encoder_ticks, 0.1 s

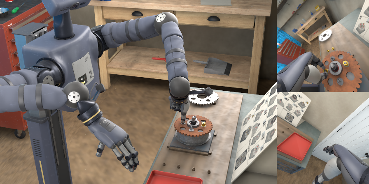R joints 5 107 4 118 -90 58 -147, 468 -396 1106, 0 0 -100, 100 0 0, 96, tips 15 -12 123, 21 106 124, 4 106 125, -13 107 122, -28 104 102. L joints 111 1 -126 78 116 -100 172, 506 74 971, -1 0 -100, 32 -95 0, 2, tips 15 -35 124, 16 -59 125, 7 -45 63, -10 -43 56, -22 -42 51. Torso joints 693. Base. Camera 939 -1207 1826, -38 79 -48, 91 42 -4
2106,3269,2095,3391,1027,2706,381,96,15,-12,123,21,106,124,4,106,125,-13,107,122,-28,104,102,3305,2055,619,2932,3368,913,4007,2,15,-35,124,16,-59,125,7,-45,63,-10,-43,56,-22,-42,51,693,0,0,2048

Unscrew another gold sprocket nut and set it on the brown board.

2107,3269,2095,3391,1028,2706,381,96,15,-12,123,21,106,124,4,106,125,-13,107,122,-28,104,102,3332,2061,615,3000,3305,949,3921,4,15,-33,124,16,-61,125,7,-45,63,-10,-43,57,-22,-40,51,693,0,0,2048
